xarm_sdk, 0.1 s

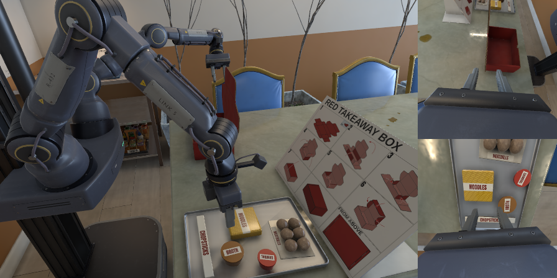R 499 -359 91, 6 0 -100, 13 -99 1, 43. L 610 322 212, -3 -72 -69, -100 2 2, 40. Base. Camera 421 -770 571, 9 85 -52, 99 -14 -5
right.set_servo_cartesian([499.3, -359.5, 91.2, 179.7, -3.7, 7.6])
right.set_gripper_position(333)
left.set_servo_cartesian([609.9, 322.3, 212.1, 178.7, -46.2, -90.4])
left.set_gripper_position(312)
base.move(0.0, 0.0, 0.0)

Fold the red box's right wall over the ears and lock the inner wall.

right.set_servo_cartesian([499.8, -298.3, 104.6, 179.7, -6.8, 6.1])
right.set_gripper_position(182)
left.set_servo_cartesian([610.0, 322.3, 212.0, 178.7, -46.2, -90.4])
